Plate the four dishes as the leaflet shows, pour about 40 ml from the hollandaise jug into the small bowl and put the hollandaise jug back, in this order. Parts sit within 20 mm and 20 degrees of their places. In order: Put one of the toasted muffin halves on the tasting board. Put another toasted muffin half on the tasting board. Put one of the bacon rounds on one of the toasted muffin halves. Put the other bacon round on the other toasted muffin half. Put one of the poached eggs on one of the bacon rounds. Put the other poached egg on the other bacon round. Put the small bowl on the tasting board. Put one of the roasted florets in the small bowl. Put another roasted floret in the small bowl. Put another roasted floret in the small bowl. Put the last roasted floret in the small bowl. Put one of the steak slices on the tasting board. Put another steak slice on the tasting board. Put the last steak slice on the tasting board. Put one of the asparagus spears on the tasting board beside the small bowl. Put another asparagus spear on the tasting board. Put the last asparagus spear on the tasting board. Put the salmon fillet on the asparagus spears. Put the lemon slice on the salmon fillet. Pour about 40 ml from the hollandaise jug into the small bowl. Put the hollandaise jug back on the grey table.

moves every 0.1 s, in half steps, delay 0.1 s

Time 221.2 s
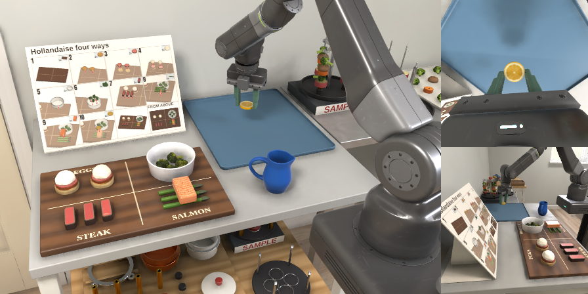C534 R523650537506599515594500465044e546530466

R457498401
R457498401
R457500401
R457498401
R457498401
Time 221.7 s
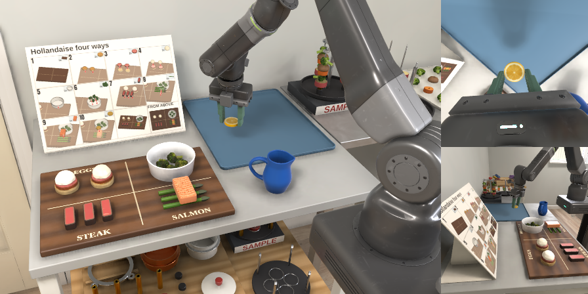C534 R511650510506599515594500465044e539522450

R457498401
R457500401
R457500401
R459498402
R460498400
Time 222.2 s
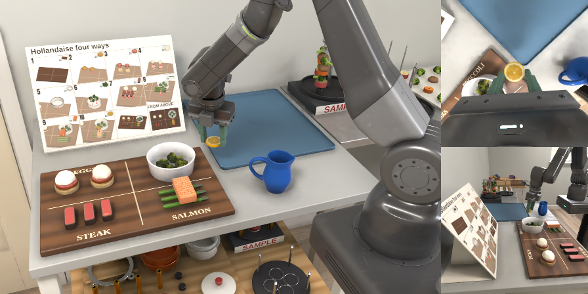C534 R498651483506599515594500465044e533519435

R458500399
R457502401
R460506406
R465512415
R474520437
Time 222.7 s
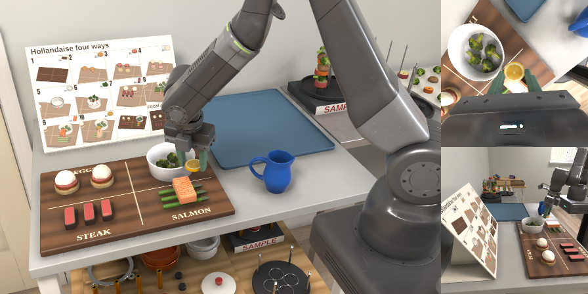C534 R486651457506599515594500465044e527518419

R485524460
R494520481
R499512496
R502506501
hold
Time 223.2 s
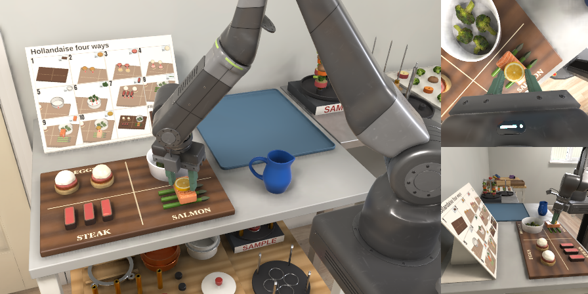C534 R482657447506599515594500465044e522521414

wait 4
R504498501
hold
hold
hold
R502500501500500500508
hold
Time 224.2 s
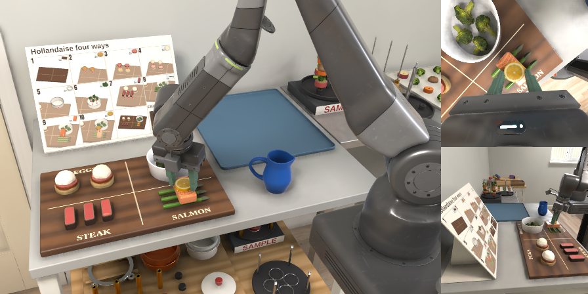C534 R482657447506599514594500465044e522521414

hold
R503498499
hold
hold
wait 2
R502484501
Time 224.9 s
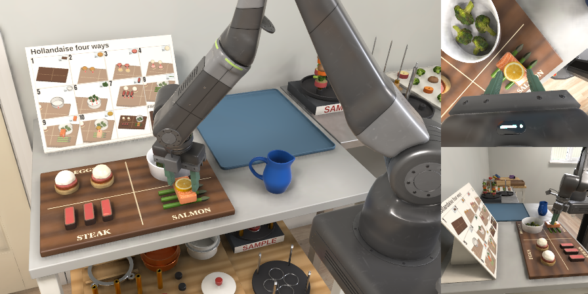C534 R482657447506599514594500465052e522521414

R504468501
R514448503
R527434508
R548436513500504500500
R561452518497510501508
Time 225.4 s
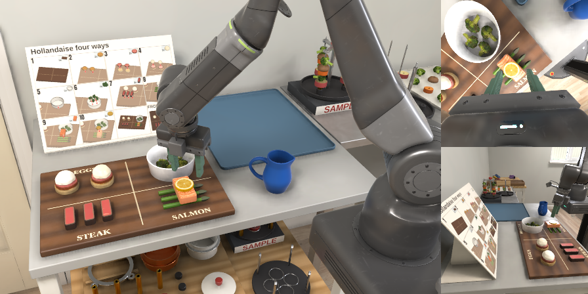C534 R486645448505599514594500465052e530515413

R558470515495522502500
R548484513495530502514
R548490513492534504500
R557494514492536504510
R566494518494536504500
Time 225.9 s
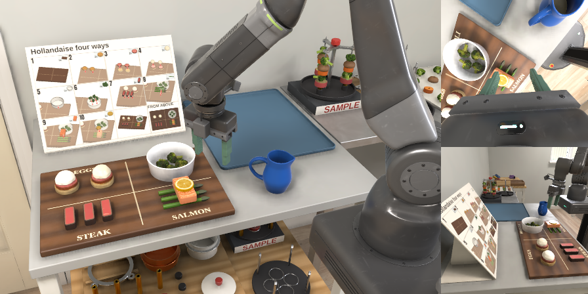C534 R501639452505600508582500443073e543507416

R573496520493536506507
R577498522493536506500
R578500524495534507506
R573500522495534507500
R563498519495536507506
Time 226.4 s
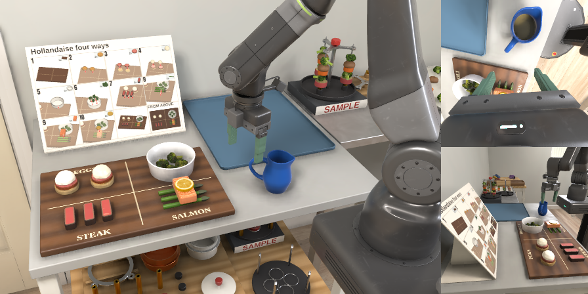C534 R521638458500600501558500419085e554503420

R554500515496536505500
R548500513498534506504
R550502516498528506500
R556504516498522506500
R553508517499512504500
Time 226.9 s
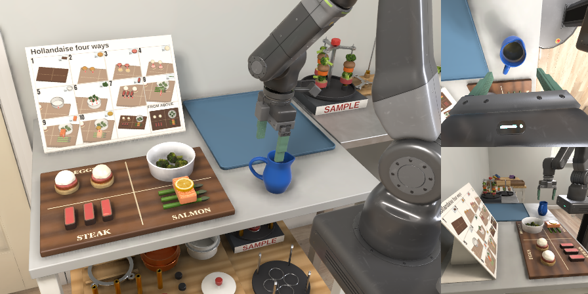C534 R535639463494600498531500405095e563501423

R546512513500504500500
R529510508
R514504503
hold
hold
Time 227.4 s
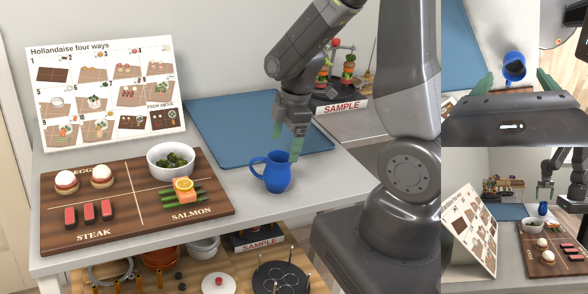C534 R544641466493600498528500404095e565501427

hold
hold
R496518499
R492540497
R492560499
R492572499
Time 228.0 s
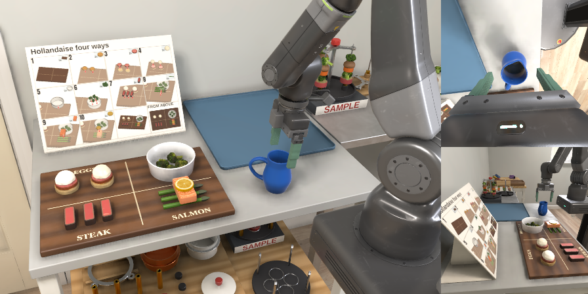C534 R542647465494600498528500404095e561503430

R494570498
R497558497500500500488
R499542497
R501528498
R501512498
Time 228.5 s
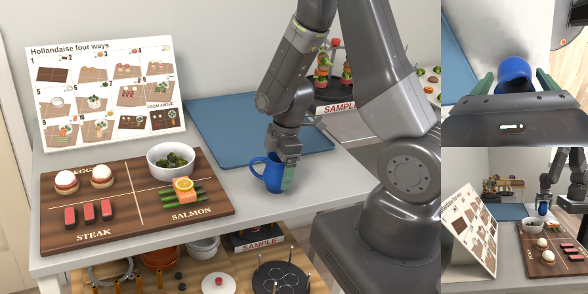C534 R541663465494600498528500404084e547514443

hold
hold
hold
R502500501
hold
hold
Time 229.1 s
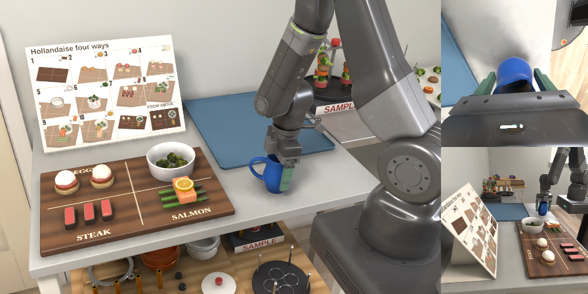C534 R541664465494600498528500404083e545515444

hold
R501498498500500500460
R501498498500500500460
R503500499502500501460
R503500499502500501460
R503500499500500500490
R503500499500500500490
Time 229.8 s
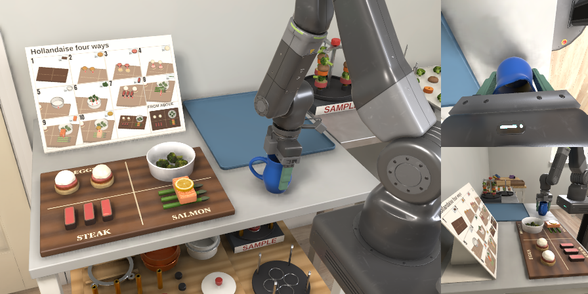C534 R541664465494600498528500404074e545515444

R503500499500500500490
hold
hold
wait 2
R503490499
R503480499
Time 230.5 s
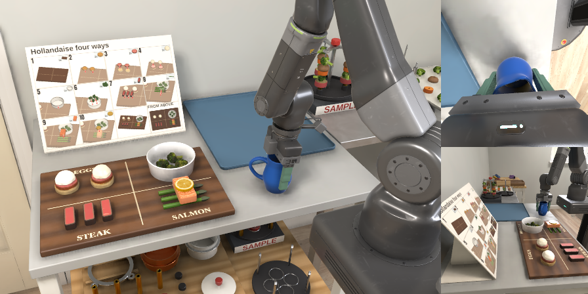C534 R541664465494600498528500404074e545515444

R500468500
R500460500
R501470498
hold
hold
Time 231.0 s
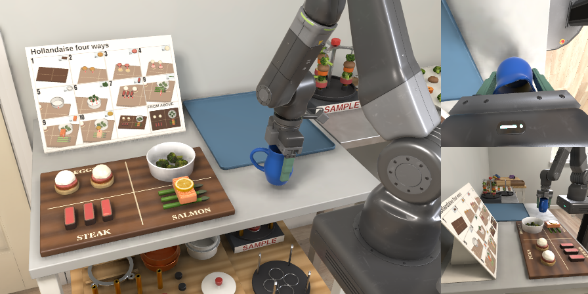C534 R541657465494600498528500404074e551510439

hold
hold
hold
R487484502
R466470505499498502500
R447456506500496500500
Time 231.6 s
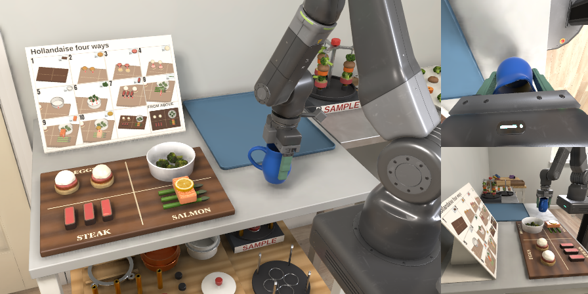C534 R539655465494600498528500404074e551509438

R431450509500496500500
R417448510500496500500
R409452509499496502500
R404460512499496502500
R404468512501496504500
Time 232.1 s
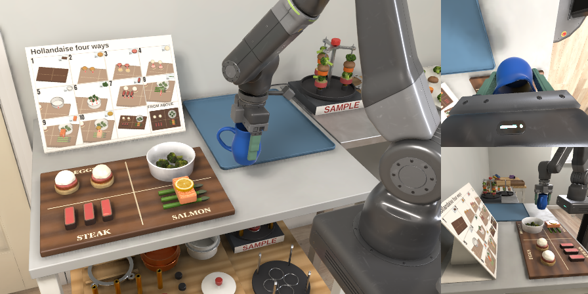C534 R517643468494600497532500405074e552506429

R411478510503494516500
R422484510503494527500
R429488508502496535500
R431492509503496537500
R431496509503496537500
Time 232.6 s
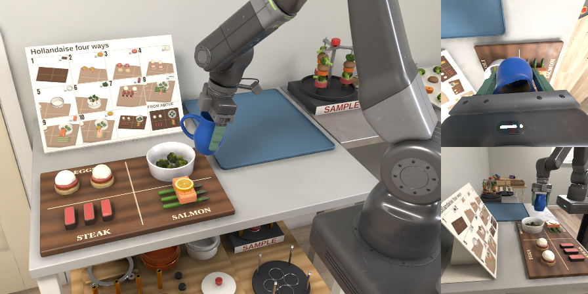C534 R494638471474596499535508407074e547508429

R428500510503496537500
R426504509501496537500
R424504509501496537500
R424508510501496537500
R422512510501496539500
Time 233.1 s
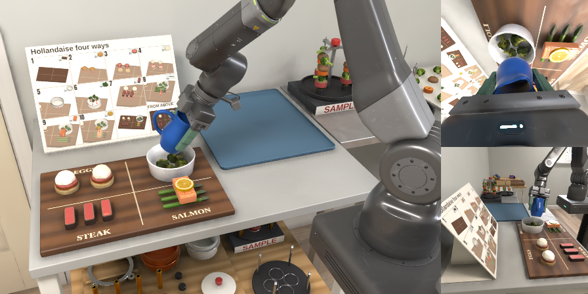C534 R472640473443582499534522408074e543512434

R422512510501496539500
R424510510501496537500
R432508511501496532500
R443506509500496530500
R471502504499498527500
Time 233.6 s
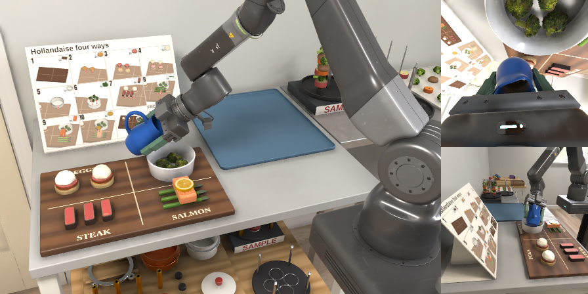C534 R451643476420560496529532410074e534524447

R493498502499500525500
R504498499501502520500
R506498502501502515500
R504498499499500508500
hold
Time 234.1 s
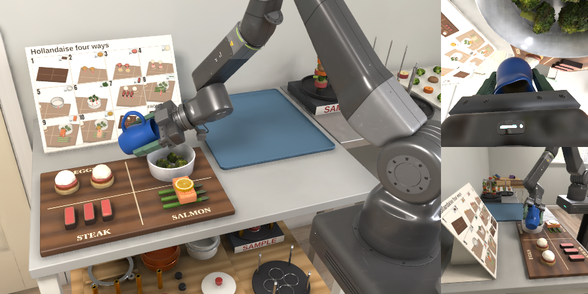C534 R448644476411545496522537410074e532531455

hold
hold
hold
R504496499
hold
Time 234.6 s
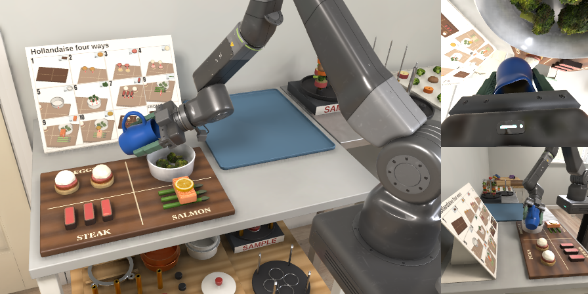C534 R448644476411545496523537410074e532531456

hold
hold
R503496497500500511500
R503496497499500519500
R504496499500500523500
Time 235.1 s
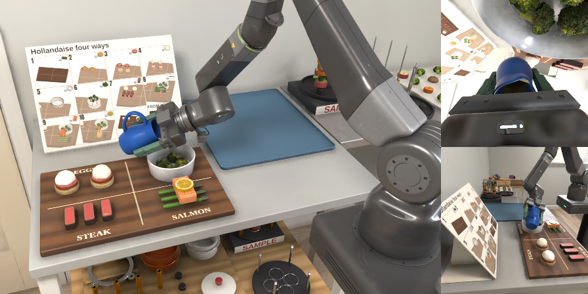C534 R449644476409540496521538410074e532532457

R504494499501500522500
R504492499500500517500
R503492499500500511500
R503494499499500508500
R504494499499500508500
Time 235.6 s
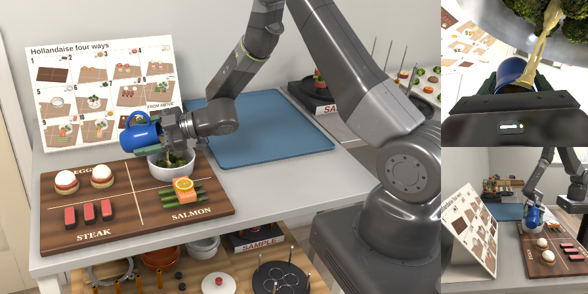C534 R449643476404526496515541410074e532538462

R504494499499500508500
R503492499500500506500
R503494499501500504500
hold
hold
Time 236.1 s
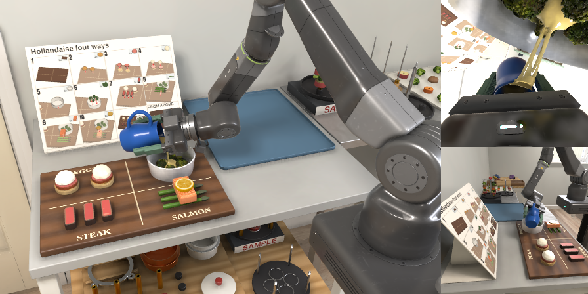C534 R449642476402521496513541410074e531540464

hold
hold
R503496499
R503496499501500504500
hold
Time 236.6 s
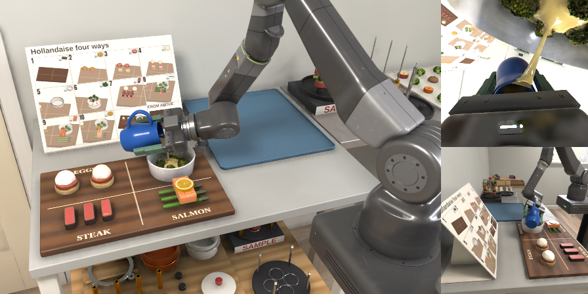C534 R449642476402521496512541410074e531540464

R503496499
hold
hold
hold
hold
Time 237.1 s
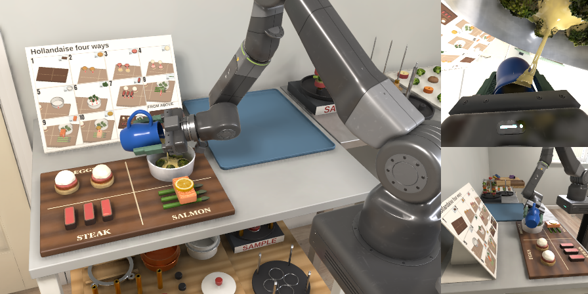C534 R449642476402519496512541410074e531540465

hold
hold
hold
hold
hold
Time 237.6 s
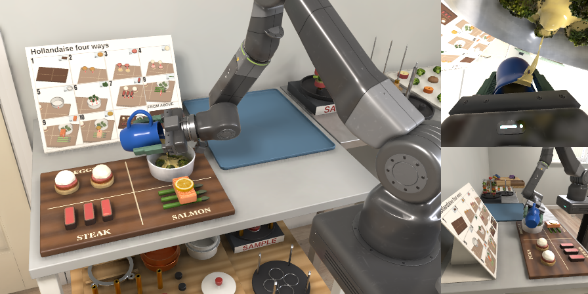C534 R449642476402519496512541410074e531540465

R503498499499500497500
R501504498499500485500
R499508497501498473500
R501504498502498467500
R503500499501500468500
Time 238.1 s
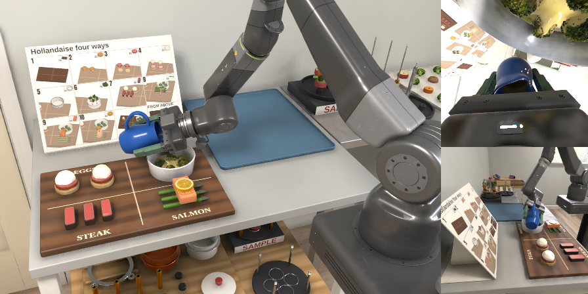C534 R448644476406533495519539410074e532537461

R502498501501502481500
hold
hold
hold
hold
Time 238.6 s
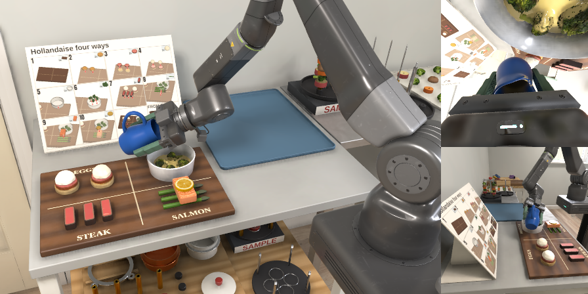C534 R448644476410544496522537410074e532531456

hold
hold
hold
hold
hold
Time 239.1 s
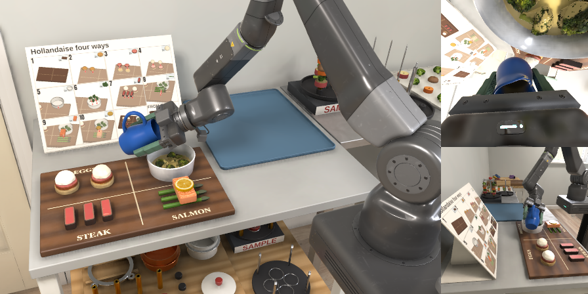C534 R448644476410544496522537410074e532531456

hold
hold
hold
R518494498501500492500
R536492496502502484500
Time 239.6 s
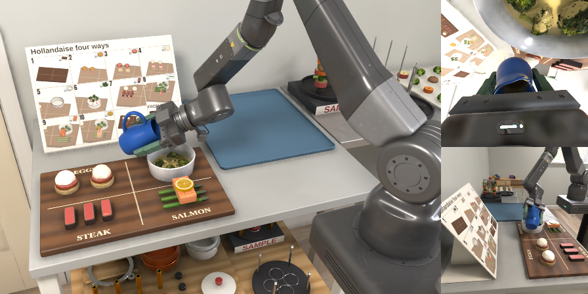C534 R449644476411545496523536410074e532531456

R554490492500502477500
R565490490500504470500
R574488491500504464500
R578488490499504461500
R578488490499504461500
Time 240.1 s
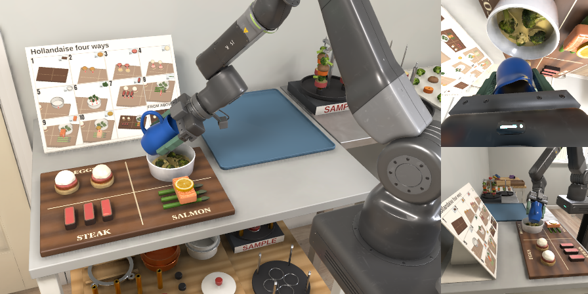C534 R465642474426567498530529409074e539520446

R577488492501504462500
R577490492501504462500
R576490491499506461500
R574492491499506461500
R573494493499504461500
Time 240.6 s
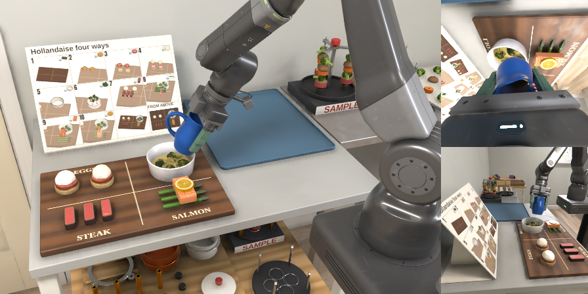C534 R485640472454589499534517407074e546510433

R574498491497504461500
R572500490497504463500
R574502491499504463500
R578502490497504467500
R592510487497504480500
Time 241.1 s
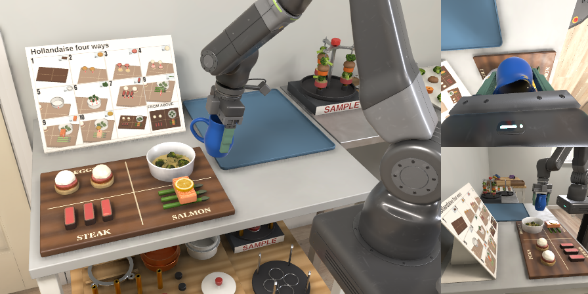C534 R504640470487599498534503406074e548507429

R604518485499504491500
R607530486501506498500
R603540486500506500500
R594552487500506500500
R579560488
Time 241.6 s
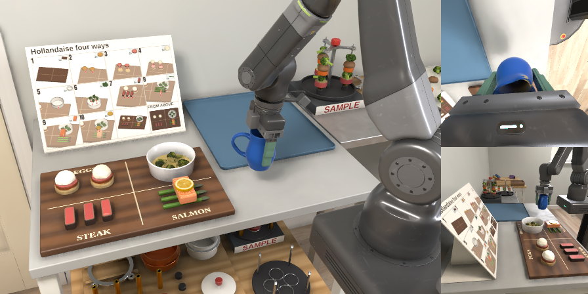C534 R531649466493600498529500404074e554506431

R552560491501502498500
R527554495
R511540498
R504522499
R501508498
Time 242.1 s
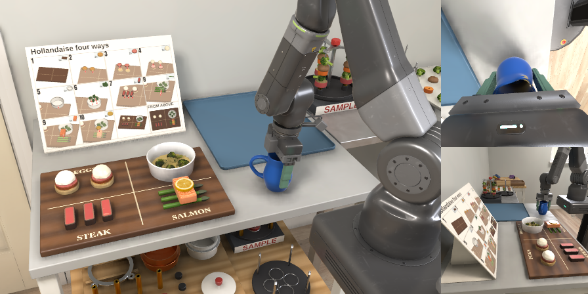C534 R541663465494600498528500404074e546514443

hold
hold
hold
hold
hold
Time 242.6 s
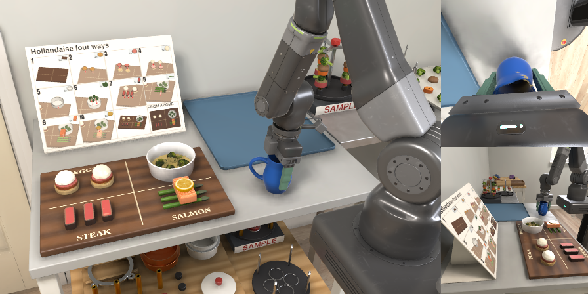C534 R541664465494600498528500404074e545515444

R500498500
hold
hold
hold
R503498499500500500515
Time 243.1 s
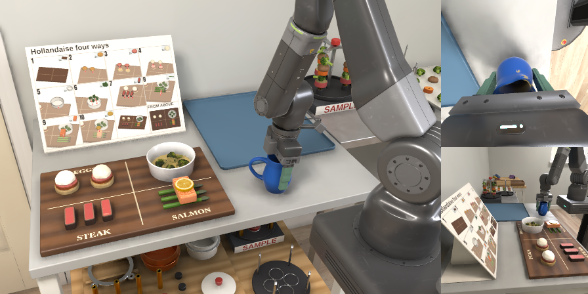C534 R541664465494600498528500404074e545515444

hold
hold
hold
hold
R501500498
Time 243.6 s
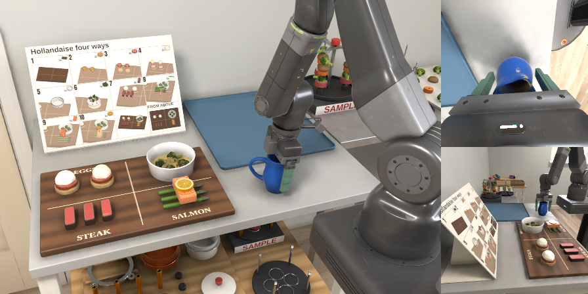C534 R541664465494600498528500404089e545515444

hold
R503482499
R504456499
R506430500
R508410501
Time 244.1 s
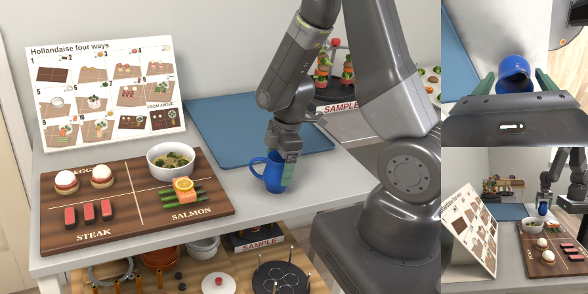C534 R541658465494600498528500404089e549512441

R508398501
R508394501
R506396502
R504398501
R502414501
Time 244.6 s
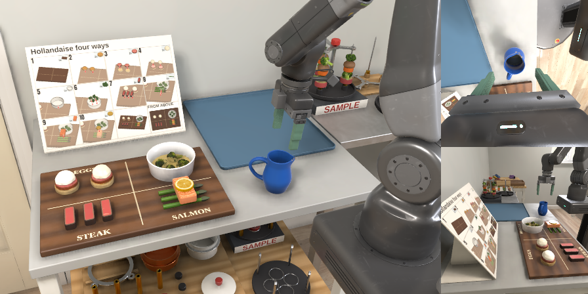C534 R543630466493600498528500404089e572498420

R503434499
R502462501
R500486500
hold
hold
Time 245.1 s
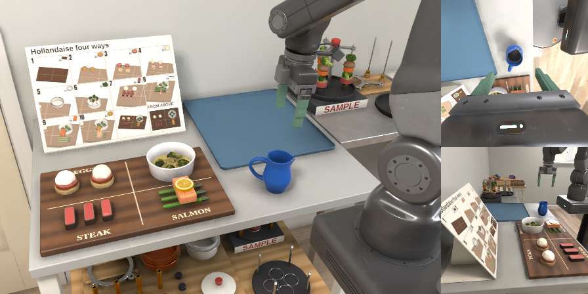C534 R543617465494600498528500404089e583495410

hold
hold
hold
hold
R500500500
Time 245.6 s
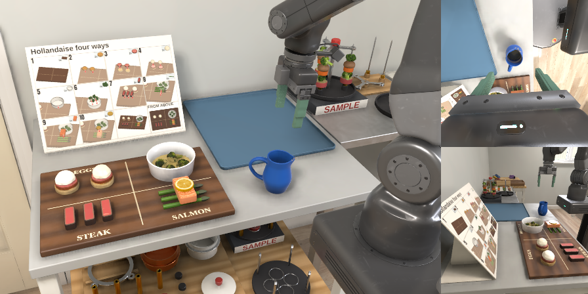C534 R543618465494600498528500404089e582495410

hold
hold
R502500501
hold
hold
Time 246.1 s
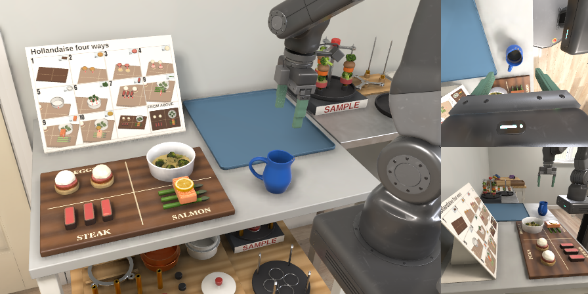C534 R543618466494600498528500404089e582495410

hold
hold
hold
hold
hold
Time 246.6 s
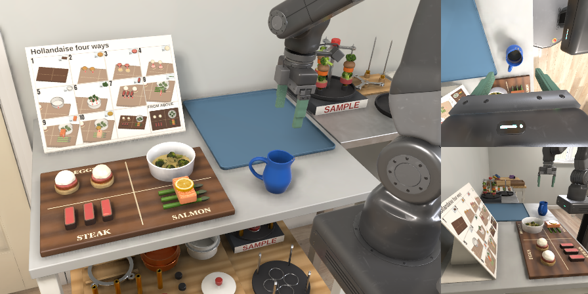C534 R543618466494600498528500404089e582495410

hold
hold
hold
hold
hold
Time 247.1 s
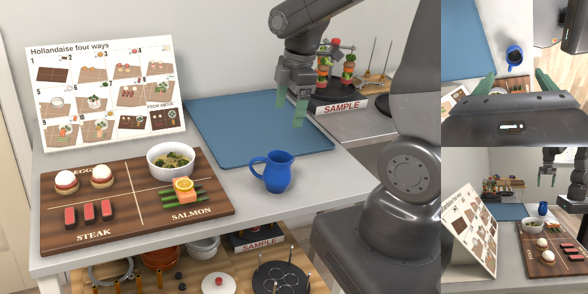C534 R543618466494600498528500404089e582495410

done
